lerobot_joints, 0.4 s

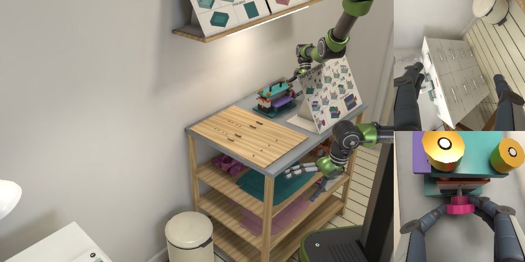R joints 90 28 47 4 -110 -46, 158 -678 50, 53 6 -85, 52 -82 26, 40, tips 0 -30 145, 12 23 145, -12 31 146. L joints -5 -26 121 0 -85 0, 416 191 139, 76 -7 -65, -64 6 -76, 126, tips 0 75 145, 12 -74 147, -12 -74 147. Torso joints 778. Base. Camera 833 1150 996, -6 -85 -52, -99 11 -6
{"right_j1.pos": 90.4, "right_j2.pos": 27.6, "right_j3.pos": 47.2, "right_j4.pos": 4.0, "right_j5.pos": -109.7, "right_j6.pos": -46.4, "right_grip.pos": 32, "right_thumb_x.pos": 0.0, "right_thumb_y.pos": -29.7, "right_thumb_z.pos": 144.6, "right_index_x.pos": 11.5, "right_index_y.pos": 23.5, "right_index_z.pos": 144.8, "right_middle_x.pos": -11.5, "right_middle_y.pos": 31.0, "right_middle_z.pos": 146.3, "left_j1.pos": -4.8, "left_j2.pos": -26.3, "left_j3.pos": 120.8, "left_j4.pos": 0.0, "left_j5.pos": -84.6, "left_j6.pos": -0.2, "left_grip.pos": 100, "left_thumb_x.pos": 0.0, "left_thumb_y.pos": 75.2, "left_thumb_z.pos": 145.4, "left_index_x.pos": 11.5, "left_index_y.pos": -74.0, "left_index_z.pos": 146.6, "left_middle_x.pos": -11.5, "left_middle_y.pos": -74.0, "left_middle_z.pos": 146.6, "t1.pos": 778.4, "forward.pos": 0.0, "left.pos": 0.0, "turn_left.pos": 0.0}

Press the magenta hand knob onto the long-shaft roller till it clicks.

{"right_j1.pos": 89.5, "right_j2.pos": 26.2, "right_j3.pos": 49.5, "right_j4.pos": 4.7, "right_j5.pos": -110.6, "right_j6.pos": -45.5, "right_grip.pos": 20, "right_thumb_x.pos": 0.0, "right_thumb_y.pos": 0.8, "right_thumb_z.pos": 133.7, "right_index_x.pos": 11.5, "right_index_y.pos": 5.3, "right_index_z.pos": 138.5, "right_middle_x.pos": -11.5, "right_middle_y.pos": 2.0, "right_middle_z.pos": 136.4, "left_j1.pos": -4.6, "left_j2.pos": -26.2, "left_j3.pos": 120.7, "left_j4.pos": 0.1, "left_j5.pos": -84.6, "left_j6.pos": -0.4, "left_grip.pos": 100, "left_thumb_x.pos": 0.0, "left_thumb_y.pos": 75.2, "left_thumb_z.pos": 145.4, "left_index_x.pos": 11.5, "left_index_y.pos": -74.1, "left_index_z.pos": 146.5, "left_middle_x.pos": -11.5, "left_middle_y.pos": -74.1, "left_middle_z.pos": 146.5, "t1.pos": 778.4, "forward.pos": -0.1, "left.pos": 0.0, "turn_left.pos": 0.0}
